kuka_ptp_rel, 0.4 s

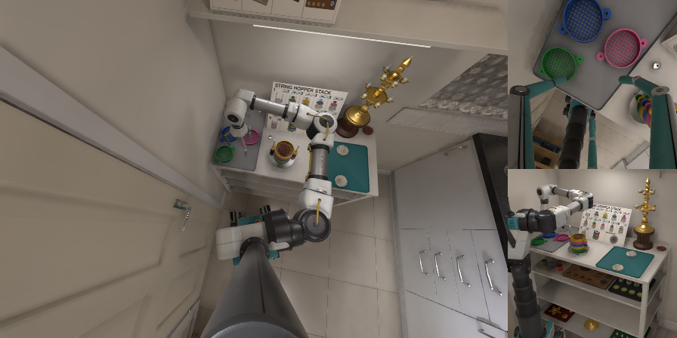R joints 93 27 -87 92 -88 94 -9, 506 -17 146, -1 0 -100, -28 -96 1, 119, tips 0 -66 200, 57 33 200, -57 33 200. Torso joints 375. Base. Camera 53 -16 1013, 33 -5 -94, -17 -99 0

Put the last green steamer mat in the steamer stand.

PTP_REL {A1 -3.53, A2 -10.94, A3 -2.53, A4 -10.74, A5 -3.14, A6 -3.91, A7 -10.25}
GRIP(120.0)
SET_torso({t1 2.1})
